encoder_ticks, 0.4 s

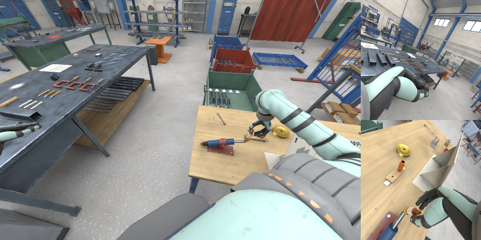R joints -25 65 28 115 122 -148 -158, 220 -543 205, 28 25 -93, -71 -60 -37, 22, tips 12 22 104, 20 57 105, 5 56 105. L joints 17 54 -5 117 61 -49 106, 521 256 381, 47 -83 -31, -87 -50 0, 0, tips 12 -34 104, 20 -40 105, 5 -41 105. Torso joints 409. Base. Head -29 46. Camera 66 -39 683, 61 -33 -72, -48 -88 0
1768,2784,2361,3358,3438,361,254,22,12,22,104,20,57,105,5,56,105,2244,2657,1996,3378,2740,1490,3253,0,12,-34,104,20,-40,105,5,-41,105,409,0,0,2048,1723,2569

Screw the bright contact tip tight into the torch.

1768,2783,2361,3358,3437,361,255,13,12,27,104,20,53,105,5,51,105,2244,2657,1996,3378,2740,1490,3253,0,12,-38,103,20,-40,105,5,-40,105,409,0,0,2048,1722,2568
